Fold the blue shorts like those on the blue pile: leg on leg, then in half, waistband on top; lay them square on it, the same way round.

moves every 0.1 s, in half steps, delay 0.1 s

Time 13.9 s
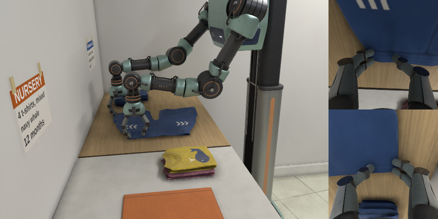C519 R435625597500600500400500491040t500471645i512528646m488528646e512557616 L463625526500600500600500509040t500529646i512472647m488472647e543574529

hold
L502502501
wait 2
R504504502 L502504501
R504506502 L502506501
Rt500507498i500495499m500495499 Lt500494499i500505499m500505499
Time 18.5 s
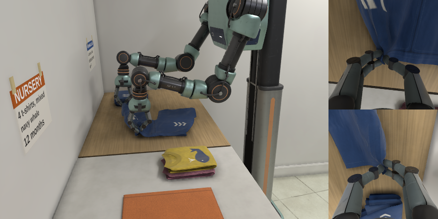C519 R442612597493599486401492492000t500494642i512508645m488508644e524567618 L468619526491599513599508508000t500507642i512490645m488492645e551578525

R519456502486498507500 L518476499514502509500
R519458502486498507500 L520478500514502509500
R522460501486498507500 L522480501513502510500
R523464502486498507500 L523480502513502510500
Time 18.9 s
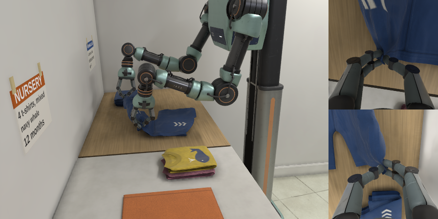C519 R445602597489596475401486492000t500494642i512508645m488508644e527570620 L471614526484596523599515508000t500507642i512490645m488492645e557580520

R525468503484498506500 L526482501509502509500
R525472503484498506500 L526484501505502509500
R525476503489498506500 L525486503500500509500
R525480503491498505500 L524488505498500508500
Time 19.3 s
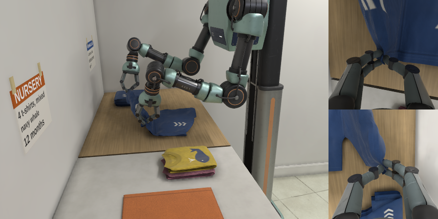C519 R450595597484592465402480492000t500494642i512508645m488508644e532573624 L476610526477593529597521508000t500507642i512490645m488492645e564582516

R523484502495498506500 L525490503501500507500
R523488502497500505500 L523492502501500507500
R521490499500500504500 L522496501499500506500
R520494500500500504500 L519496502
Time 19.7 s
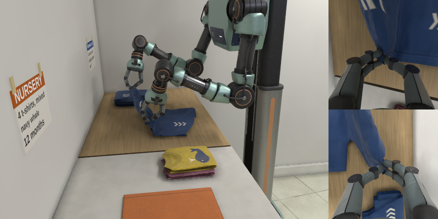C519 R454592598481590461403476492000t500494642i512508645m488508644e536576625 L480608527472592529596527508000t500507642i512490645m488492645e571582516

R515496500 L514498502500500504500
R513498501498500504500 L513498501
R509496500 L511498501499502502500
R506498501 L506498501499502502500
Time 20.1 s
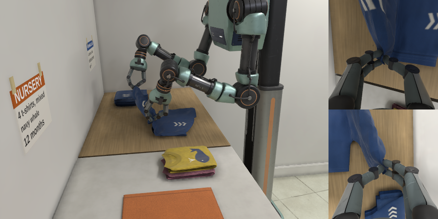C519 R457591598478589461404473492000t500494642i512508645m488508644e540577624 L483608527469591529595530508000t500507642i512490645m488492645e576583516

R504498500
hold
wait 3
R504496502
hold
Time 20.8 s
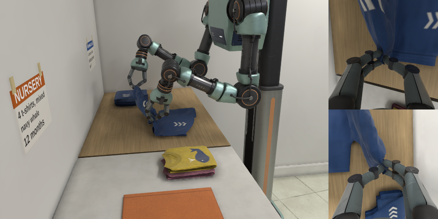C519 R458591598478589460404473492000t500494642i512508645m488508644e541577624 L484608527469591528595531507000t500507642i512490645m488492645e577583516

hold
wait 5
L500498500 B499500500
L497498501 B498500500
L496498500 B496500500
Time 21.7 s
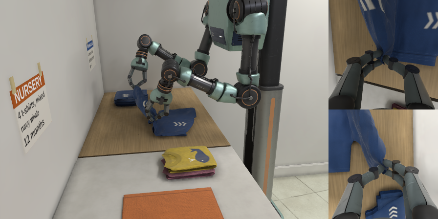C519 R458591598478589461404473492000t500494642i512508645m488508644e541577624 L484608527469591528595531507000t500507642i512490645m488492645e577583516

L491498500 B494501500
L489498499 B493501500
L487496500 B492501500
L483498499 B491500500
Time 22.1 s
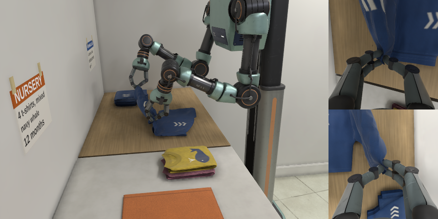C519 R461591598478589460404473492000t500494642i512508645m488508644e543577624 L484608527469591528595531507000t500507642i512490645m488492645e577583516

L480498500 B489500500
L478498499 B488500500
L478498501 B487501500
L476498500 B487501500
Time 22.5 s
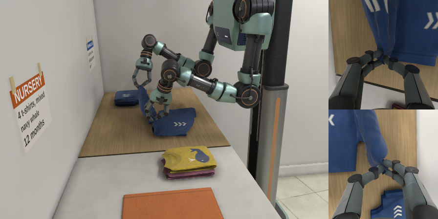C519 R465591598478589461404473492000t500494642i512508645m488508644e548577624 L484608527469591529595530507000t500507642i512490645m488492645e577582516

L474498499 B486501500
L470496497 B485501500
L470498499 B485501500
L470498499 B484501500
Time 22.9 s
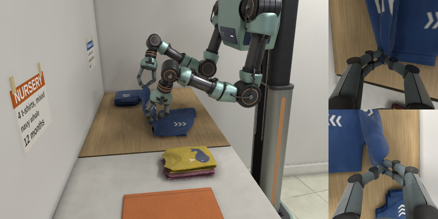C519 R471591598478589461404473492000t500494642i512508645m488508644e554577625 L484608527469591529595530507000t500507642i512490645m488492645e577582517

L470498499499498502500 B483501500
L470496499 B483501500
L471496502 B483501500
L467498500 B483501500
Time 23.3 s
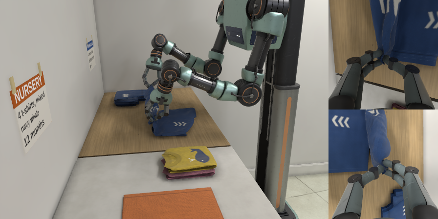C519 R477591598478589461404473492000t500494642i512508645m488508644e561577625 L484608527468591528595531508000t500507642i512490645m488492645e578580517

L468498498 B484501500
L468498498 B484501500
L470498499 B484501500
L471498500 B484501500
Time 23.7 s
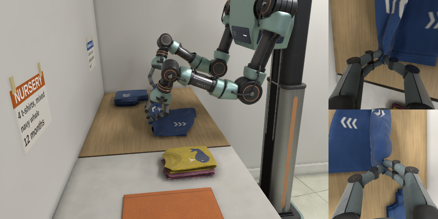C519 R486591598478589460404473492000t500494642i512508645m488508644e568577625 L483608527468591528595531508000t500507642i512490645m488492645e578578517

L471496500 B484501500
L474496499 B485501500
L477498498 B487501500
L478498499 B488500500
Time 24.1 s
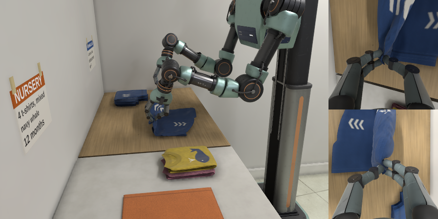C519 R492591599478589461404473492000t500494642i512508645m488508644e575577625 L484608527468591528595531508000t500507642i512490645m488491645e579576517

L478498501 B489500500
L480498500 B490501500
L482498501 B491501500
L487498499 B492500500
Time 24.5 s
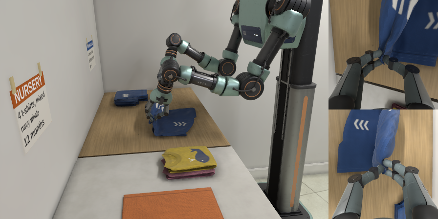C519 R497591599478589460404473493000t500494642i512508645m488508644e580577625 L483608528468591528595531508000t500507642i512490645m488491645e579574517

L489498499 B493500500
Rm500484492 L491498500 B494501500
L496496500 B496501500
L498498499
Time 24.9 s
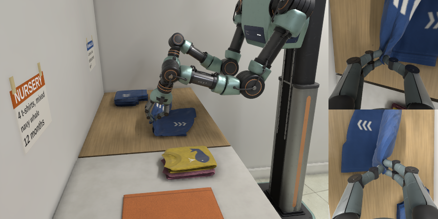C519 R500591599478589460404473493000t500494642i512508645m488508644e583577625 L484608527468591528595531508000t500507642i512490645m488491645e580572517

hold
hold
hold
hold
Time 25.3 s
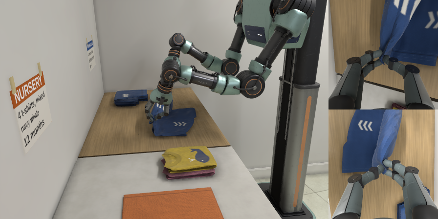C519 R501591599478589461404473492000t500494642i512508645m488508644e583577625 L484608527468591528595531508000t500507642i512490645m488491645e580572517

hold
hold
hold
hold
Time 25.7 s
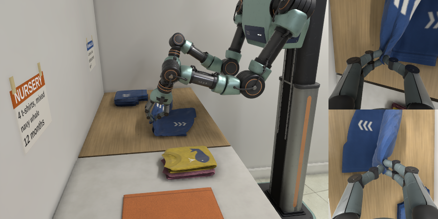C519 R501591599478589461404473492000t500494642i512508645m488508644e583577625 L484608527468591528595531508000t500507642i512490645m488491645e580572517

R502498501499500502500 L502498501499500502500
R499498502500500504500 L504498500498500504500
R499498502498500508500 L506498501499500506500
R497496501499500511500 L506496501499500511500
R496498503500500515500 L506498501499498513500
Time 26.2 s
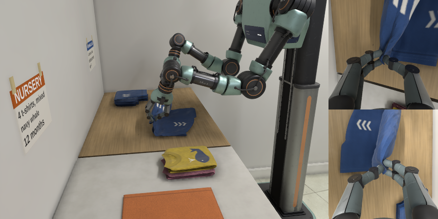C519 R500591599475588460405470493000t500494642i512508645m488508644e584578625 L484608527466590527594533508000t500507642i512490645m488491645e582573518

R495498502499498517500 L509500500498498514500
R494498504497498521500 L509498500496500518500
R491498505496500522500 L511498501495500520500
R491498505496500522500 L510498502495498520500
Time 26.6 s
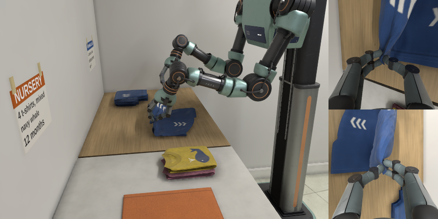C519 R498591599465584459409458492000t500494642i512508645m488508644e589579626 L485608527456586526590544508000t500507642i512490645m488491645e588576519

R492498503498500523500 L510500502495498520500
R490498502498500523500 L509500500497498521500
R490500502498500523500 L509500500497498521500
R492500503498500523500 L509500500497500521500
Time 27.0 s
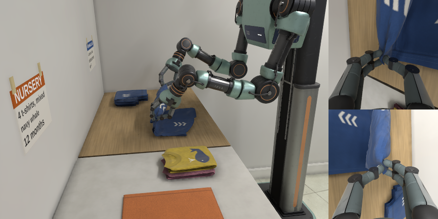C519 R495591600451576458418444493000t500495642i512508645m488508644e596581628 L486608527443579522582557507000t500506642i512490645m488491645e597579521

R491500505498500523500 L511500501496500518500
R491498505497500521500 L509498500496498518500i500519491
R492498503498500519500t500519489 L508500502497498516500
R495500502499500517500i500482491 L506500501498500514500
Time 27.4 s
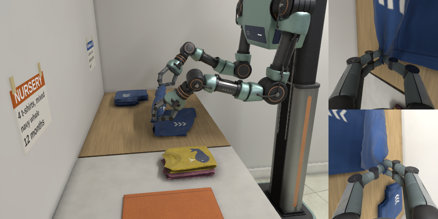C519 R493591600440567456428431494000t500495642i512508645m488508644e602582630 L488608527433571520573568506000t500506642i512490645m488491645e605581522

R497500501499500513500 L506500501498500510500
R497498501498500508500 L504498500498500508500
R499498502499500506500
hold
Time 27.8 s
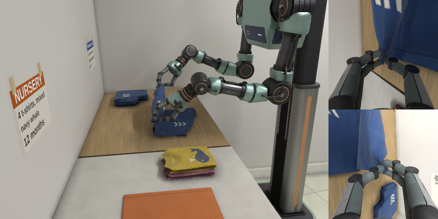C519 R491591601434560456435424495000t500495642i512508645m488508644e605582631 L488608527427566519568574505000t500506642i512490645m488491645e610582524

L502498501499500502500
hold
hold
hold
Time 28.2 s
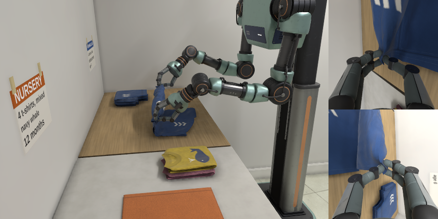C519 R491591601433559456436423495000t500495642i512508645m488508644e606582631 L488609527426565518567574505000t500506642i512490645m488491645e610582524

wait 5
R502500501 L503498499
R503502499
R504506500 L506498501
R506510501 L508500502
R508514502 L509500500
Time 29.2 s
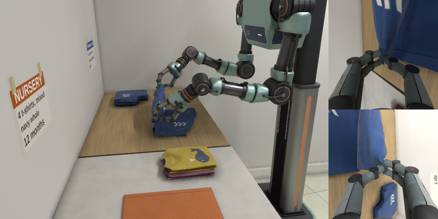C519 R491592601433559456436423495000t500495642i512508645m488508644e606582631 L489609527426565518567574505000t500506642i512490645m488491645e611582524

R508516502 L511500501m500518491
R513516501 L513502501
R517516501500498500500 L513504501
R522514501 L513502501501500503500
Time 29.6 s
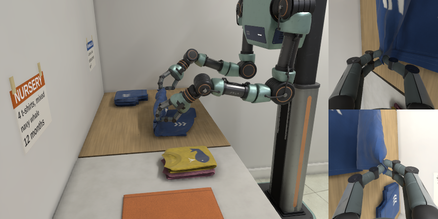C519 R493596601433559456436423495000t500495642i512508645m488508644e609582631 L491609527426565518567574505000t500506642i512490645m488491645e612582524

R528514502498498499500 L515502500
R532510502497498501500 L517504501
R536510503497498501500 L515504500499500502500
R539510502 L514506502
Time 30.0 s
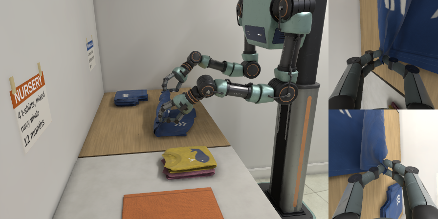C519 R498599601434559454436423495000t500495642i512508645m488508644e614582633 L493610527426564519566575505000t500506642i512490645m488491645e616582524

R540510503498498499500 L516508503
R539512502497496501500 L517508501
R537516502 L515508500501500503500
R534518503 L515508500
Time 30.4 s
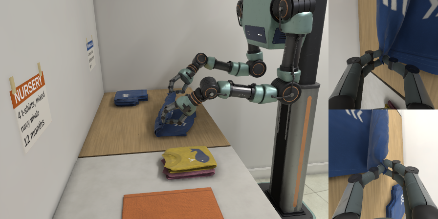C519 R506601602434558452436423495000t500495642i512508645m488508644e623581635 L496612528425564518566575505000t500506642i512490645m488491645e619582525

R532522502498498499500 L515510500499500502500
R530526503 L513510500
R527526504 L513510501
R525528503 L513510501
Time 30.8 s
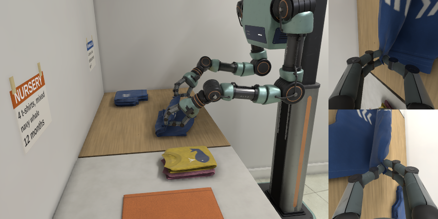C519 R513607602435558451436423495000t500495642i512508645m488508644e630580636 L500615528424563518565576505000t500506642i512490645m488491645e623582525

R522526501 L511510501
R520528500 L511512501499500502500
R518526499 L509512500
R517524501 L508508502500498500500
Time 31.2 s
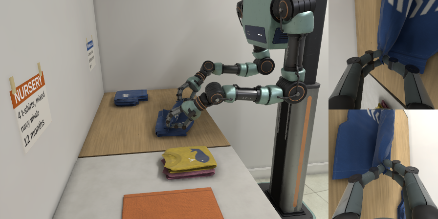C519 R518613602435558451436423495000t500495642i512508645m488508644e634579637 L502618528424562518564577505000t500506642i512490645m488491645e625582525

R514522502 L508508502
R513520501 L506508501
R513516501 L506508501
R511514501 L504506500
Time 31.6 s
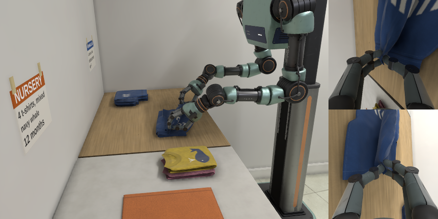C519 R520618603435558451436423495000t500495642i512508645m488508644e637578637 L503620528424563517564576505000t500506642i512490645m488491645e626582526

R509510500 L504502500497498501500
R506506501 L503500499
R504502502 L503500499500500500500
R502502501
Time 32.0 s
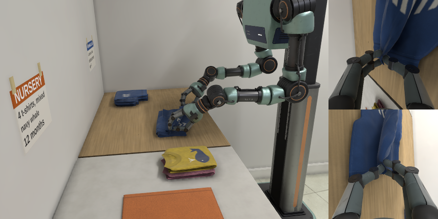C519 R521621603435558451436423495000t500495642i512508645m488508644e638577637 L503621528424563516564577505000t500506642i512490645m488491645e627582527

hold
hold
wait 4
L501498498
hold
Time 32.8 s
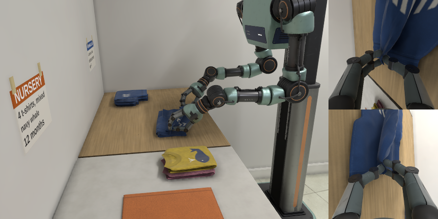C519 R521621603435558451436423495000t500495642i512508645m488508644e638577637 L503621528424563517564576505000t500506642i512490645m488491645e627582526

hold
hold
R502496501499500502500 L502496501499500502500
R502496501499500506500 L501496498499500506500
R501494503499500511500 L501494498499500511500
